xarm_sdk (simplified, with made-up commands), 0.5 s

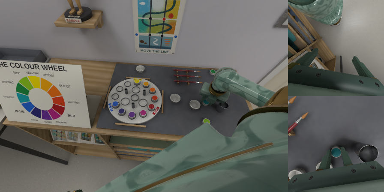R 262 -501 852, 9 -14 -99, -85 -52 0, 31. L 223 275 705, 10 -2 -99, -16 99 -4, 110. Base. Head -30 55. Camera 107 -36 1428, 50 -29 -82, -50 -87 0
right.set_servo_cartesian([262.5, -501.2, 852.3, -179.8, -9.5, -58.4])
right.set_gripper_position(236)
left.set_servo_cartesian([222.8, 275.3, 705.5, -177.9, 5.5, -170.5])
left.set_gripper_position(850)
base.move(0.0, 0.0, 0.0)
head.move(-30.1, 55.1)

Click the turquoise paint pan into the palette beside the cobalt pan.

right.set_servo_cartesian([273.6, -485.2, 889.2, -179.6, -9.6, -55.6])
right.set_gripper_position(10)
left.set_servo_cartesian([222.9, 275.3, 705.4, -177.9, 5.5, -170.5])
base.move(-0.1, 0.0, 0.0)
head.move(-30.0, 55.1)
